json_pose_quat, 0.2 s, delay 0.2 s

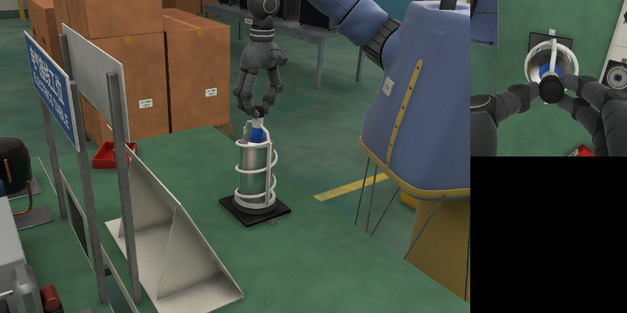R 543 -1 309, 1 2 -100, 90 44 1, 21, tips 0 -21 175, 15 23 178, -15 21 178. Camera 807 1102 720, -16 -88 -44, -98 17 1
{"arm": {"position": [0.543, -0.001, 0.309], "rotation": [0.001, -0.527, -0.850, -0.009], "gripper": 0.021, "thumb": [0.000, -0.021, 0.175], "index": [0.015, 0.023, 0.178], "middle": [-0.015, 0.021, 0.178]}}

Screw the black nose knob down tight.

{"arm": {"position": [0.542, -0.001, 0.309], "rotation": [-0.001, -0.493, -0.870, -0.005], "gripper": 0.022, "thumb": [0.000, -0.023, 0.175], "index": [0.015, 0.025, 0.178], "middle": [-0.015, 0.023, 0.178]}}
